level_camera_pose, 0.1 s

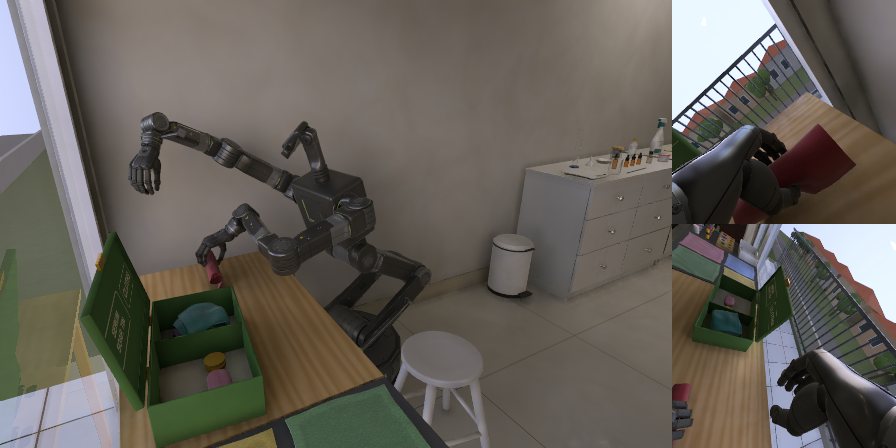R -606 345 1276, 0 100 0, -10 0 -100, 28, tips 15 26 124, 21 68 126, 4 68 125, -13 69 122, -28 71 109. L -477 650 1354, -22 97 -10, 89 24 39, 40, tips 16 -20 124, 21 -75 126, 4 -75 125, -13 -74 122, -28 -72 109. Base. Camera 1419, -1 35 94, 100 1 0
R349586569500600500490500400028t500500500i500500500m500500500r500500500l500500500 L381662588478597490589524539040t500500500i500500500m500500500r500500500l500500500 B500500500

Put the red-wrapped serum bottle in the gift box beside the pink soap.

L381660589478597490589524539025t501482496i500510498m500504499r501503500
